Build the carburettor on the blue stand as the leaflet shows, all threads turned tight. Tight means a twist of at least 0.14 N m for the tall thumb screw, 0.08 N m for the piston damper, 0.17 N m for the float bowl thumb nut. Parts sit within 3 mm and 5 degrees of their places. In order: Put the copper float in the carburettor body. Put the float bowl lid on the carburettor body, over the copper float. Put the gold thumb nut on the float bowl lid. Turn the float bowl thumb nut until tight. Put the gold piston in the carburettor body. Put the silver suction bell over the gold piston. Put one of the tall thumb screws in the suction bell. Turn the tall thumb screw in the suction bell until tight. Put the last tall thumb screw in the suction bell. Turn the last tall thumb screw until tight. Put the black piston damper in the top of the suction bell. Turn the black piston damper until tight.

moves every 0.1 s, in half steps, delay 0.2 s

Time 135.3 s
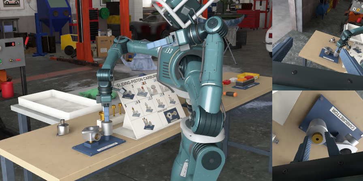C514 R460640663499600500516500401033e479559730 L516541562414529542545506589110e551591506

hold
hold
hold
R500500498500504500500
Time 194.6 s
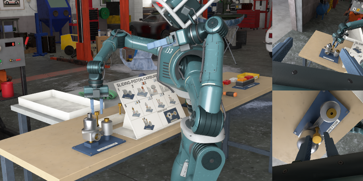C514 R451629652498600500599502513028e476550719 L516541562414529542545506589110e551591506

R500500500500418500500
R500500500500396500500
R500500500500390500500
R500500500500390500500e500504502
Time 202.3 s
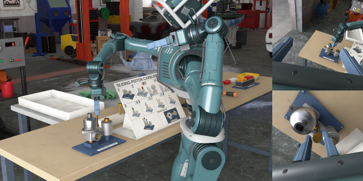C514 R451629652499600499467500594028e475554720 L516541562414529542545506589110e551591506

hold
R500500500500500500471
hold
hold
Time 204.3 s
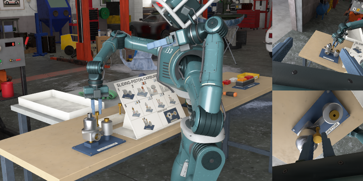C514 R450629652499600499598501520018e476551719 L516541562414529542545506589110e551591506

hold
R502500500500500500510
hold
hold
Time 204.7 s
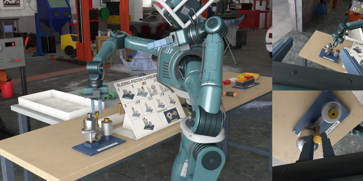C514 R450629652499600499598501519019e476551719 L516541562414529542545506589110e551591506

hold
hold
R500488500
R500472502500500500506
R498450502498498504500
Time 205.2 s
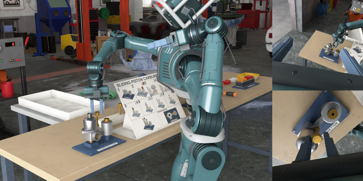C514 R451629652499600499598501519028e476550719 L516541562414529542545506589110e551591506

R496428504498496508500e518458516
R494414514496488514500e528452530
R494404526496476518500e536456542
R492416552498470522500e547468562
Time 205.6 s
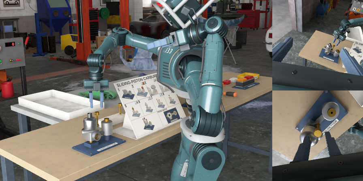C514 R450616653494600498598506521034e480543724 L516541562414529542545506589110e551591506

R491438576502470522500
R489472592506470520500
R489500602510468520500
R495520604514470516500
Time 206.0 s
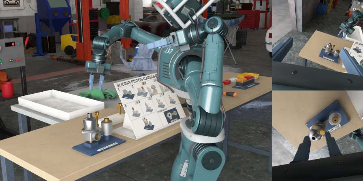C514 R448600666479598494588522542034e491539740 L516541562414529542545506589110e551591506

R501528604516470512500
R509532602518470506500e563526557
R517532602520472502500
R527532600520472496500
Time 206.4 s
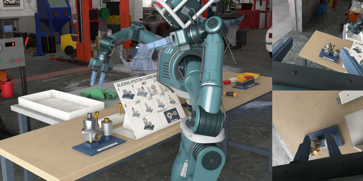C514 R447604689469595498573525563034e505546755 L516541562414529542545506589110e551591506

R537534598518470490500
R545532594516470484500
R553532588512470480500
R557536583508468478500
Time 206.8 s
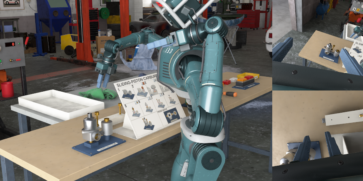C514 R454612711472596504558513581034e520555765 L516541562414529542545506589110e551591506

R559542581504468478500
R555552573500470478500
R549562564498470478500
R536566544496476482500
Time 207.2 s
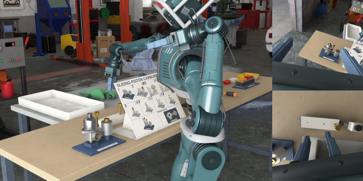C514 R466621729487599504538501593034e536564770 L516541562414529542545506589110e551591506

R522564526496486488500
R512552514496492492500
R506536506
R502520500
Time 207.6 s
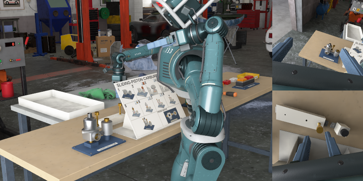C514 R473635738499600501524500597034e539566771 L516541562414529542545506589110e551591506

R500506500500500500500
hold
hold
R496514500
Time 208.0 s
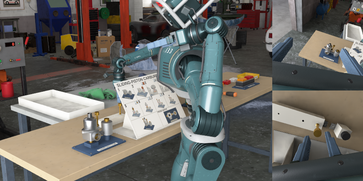C514 R473638739500600500523500597034e539566771 L516541562414529542545506589110e551591506

R492526502
R494528502
R500522500
hold
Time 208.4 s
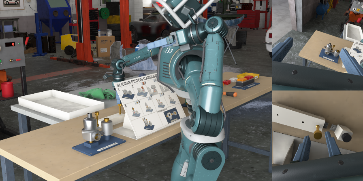C514 R472642739500600500523500597034e537566770 L516541562414529542545506589110e551591506

R500502500
hold
R500500500500500500465
hold
